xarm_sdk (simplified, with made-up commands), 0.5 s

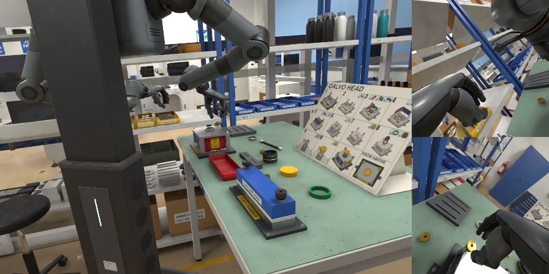R 458 -199 140, 0 1 -100, 51 -86 0, 34, tips 16 21 123, 26 72 125, 6 72 125, -13 40 65. L 436 56 207, 56 -12 -82, -81 14 -57, 12, tips 16 -32 123, 25 -61 124, 6 -61 125, -13 -40 67. Base. Camera -687 -523 377, 91 31 -28, 30 -95 -8
right.set_servo_cartesian([457.5, -199.1, 140.2, -179.7, -0.2, 30.5])
right.set_gripper_position(303)
right.move_thumb(16.4, 21.3, 123.1)
right.move_index(25.8, 72.0, 124.6)
right.move_middle(5.6, 72.0, 124.6)
right.move_ring(-13.1, 40.0, 64.7)
left.set_servo_cartesian([436.0, 56.3, 207.2, -145.1, -0.8, -100.4])
left.set_gripper_position(110)
left.move_thumb(16.4, -32.2, 123.2)
left.move_index(24.8, -61.1, 124.1)
left.move_middle(5.6, -61.0, 124.5)
left.move_ring(-13.1, -39.8, 66.5)
base.move(0.0, 0.0, 0.0)

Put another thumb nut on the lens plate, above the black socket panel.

right.set_servo_cartesian([493.8, -191.9, 126.1, -179.5, 0.3, 34.2])
right.set_gripper_position(351)
right.move_thumb(16.5, 18.2, 123.1)
right.move_index(25.8, 74.9, 124.6)
right.move_middle(5.6, 75.0, 124.6)
right.move_ring(-13.3, 40.3, 66.2)
left.set_servo_cartesian([428.5, 74.5, 200.1, -147.2, -1.0, -97.3])
left.move_thumb(16.4, -32.3, 123.2)
left.move_index(24.6, -61.2, 124.1)
left.move_middle(5.6, -61.1, 124.5)
left.move_ring(-13.2, -39.8, 66.6)
